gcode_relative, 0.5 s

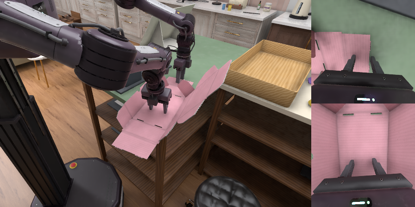R 474 19 17, 11 24 -97, 91 -42 0, 55. L 609 268 15, -4 -6 -100, 55 83 -7, 45. Base. Camera 417 -625 544, 6 79 -61, 100 -6 1

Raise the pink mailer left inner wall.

T1 G91 G1 X-0.4 Y0.6 Z0.2 A0.0 B0.0 C0.0 S55.3
T2 G91 G1 X-6.1 Y-9.0 Z9.4 A-4.2 B-2.1 C1.7 S45.4
